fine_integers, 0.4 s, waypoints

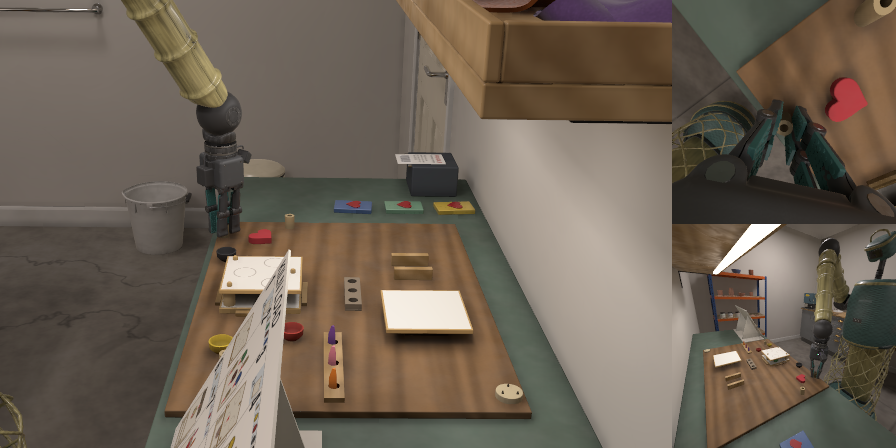R 705 97 40, 1 1 -100, 63 -77 0, 16. Base. Camera 867 -1416 660, 4 92 -38, 100 -4 2
70518,9684,3974,-29563,-10543,-131,1555,0,0,0

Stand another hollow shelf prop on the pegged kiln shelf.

78161,-3792,8889,-31160,-3553,-146,994,5,0,0
